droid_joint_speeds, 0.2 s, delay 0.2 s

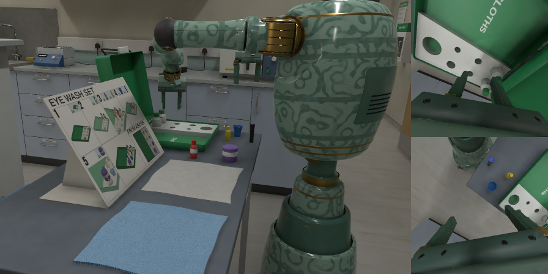R joints 108 14 -99 102 -110 98 -125, 412 -8 1052, 0 0 -100, 0 100 0, 110. L joints 97 49 -109 89 107 -69 30, 556 277 943, 21 -11 -97, 52 85 1, 51. Torso joints 357. Base. Camera -638 1033 1249, 75 -59 -30, -61 -79 3

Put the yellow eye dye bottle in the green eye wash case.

[0.00, 0.00, 0.00, 0.00, 0.00, 0.00, 0.00, 0.00, 0.04, -0.09, -0.08, 0.65, -0.12, -0.25, 0.06, 0.51, 0.000, 0.000, 0.000, 0.00]
